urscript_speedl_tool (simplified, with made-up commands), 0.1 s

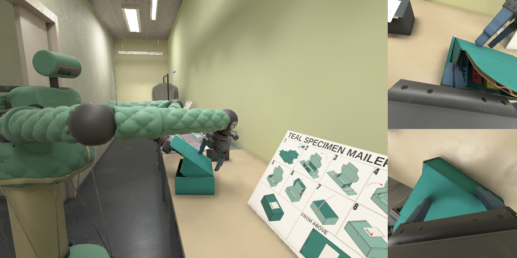R 64 301 917, -33 90 28, 56 43 -71, 108. L -43 309 1011, 80 60 -2, 1 -4 -100, 2. Base. Camera 404, 0 17 99, 100 1 0

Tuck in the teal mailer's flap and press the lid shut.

right: speedl(in_tool([0.000, 0.000, 0.000, 0.00, 0.00, 0.00]), a=5)
right: rq_move(4)
left: speedl(in_tool([0.004, -0.007, -0.005, -0.04, -0.01, 0.00]), a=5)
left: rq_move(158)
set_base([0.000, 0.000, 0.00])
